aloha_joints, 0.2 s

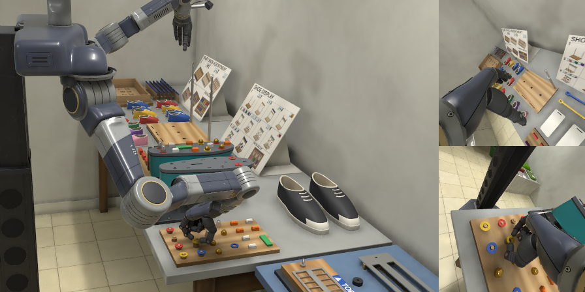R joints 62 51 -90 78 87 -99 -114, 360 -236 15, -3 3 -100, -69 72 4, 9, tips 17 30 107, 18 62 108, 7 44 67, -10 41 61, -22 40 55. L joints 56 100 -57 54 43 -104 53, 540 558 429, -1 0 -100, -34 -94 0, 96, tips 15 12 123, 21 -106 124, 4 -106 125, -13 -107 122, -28 -104 102. Torso joints 644. Base. Camera -42 -1451 753, 33 88 -33, 94 -33 6
[0.976, 1.743, -0.989, 0.945, 0.750, -1.812, 0.927, 1.00, 0.015, 0.012, 0.123, 0.021, -0.106, 0.124, 0.004, -0.106, 0.125, -0.013, -0.107, 0.122, -0.028, -0.104, 0.102, 1.077, 0.894, -1.566, 1.362, 1.523, -1.733, -1.992, 0.09, 0.017, 0.030, 0.107, 0.018, 0.062, 0.108, 0.007, 0.044, 0.067, -0.010, 0.041, 0.061, -0.022, 0.040, 0.055, 0.644, 0.000, 0.000, 0.000]

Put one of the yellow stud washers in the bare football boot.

[0.976, 1.744, -0.989, 0.943, 0.750, -1.811, 0.926, 1.00, 0.015, 0.012, 0.123, 0.021, -0.106, 0.124, 0.004, -0.106, 0.125, -0.013, -0.107, 0.122, -0.028, -0.104, 0.102, 1.047, 0.916, -1.531, 1.395, 1.553, -1.742, -1.913, 0.00, 0.017, 0.032, 0.106, 0.019, 0.058, 0.106, 0.007, 0.044, 0.067, -0.010, 0.041, 0.061, -0.021, 0.040, 0.055, 0.643, 0.000, 0.000, 0.000]
